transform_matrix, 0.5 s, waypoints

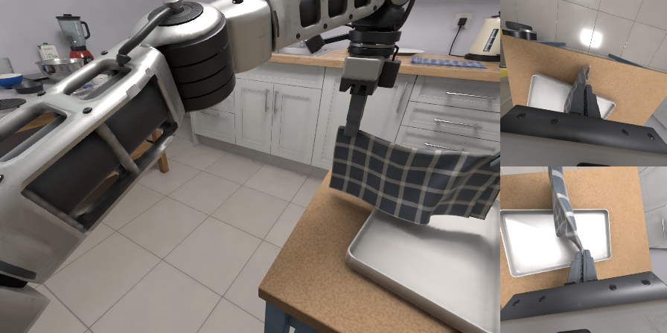R 541 -132 158, 37 23 -90, 93 -11 36, 2. L 564 72 158, 0 0 -100, 100 -6 0, 3. Base. Head 28 31. Camera 119 42 327, 76 40 -52, 47 -88 0
right matrix: 0.015 0.928 0.373 0.541 0.967 -0.108 0.229 -0.132 0.253 0.357 -0.899 0.158; gripper: 0.002
left matrix: 0.062 0.998 0.001 0.564 0.998 -0.062 0.000 0.072 0.000 0.001 -1.000 0.158; gripper: 0.003
base: 0.000 0.000 0.000
head: 0.485 0.549

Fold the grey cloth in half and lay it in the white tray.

right matrix: -0.012 0.914 0.405 0.543 0.964 -0.097 0.248 -0.133 0.266 0.393 -0.880 0.166; gripper: 0.005
left matrix: 0.045 0.999 0.001 0.561 0.999 -0.045 0.000 0.072 0.000 0.001 -1.000 0.168; gripper: 0.006
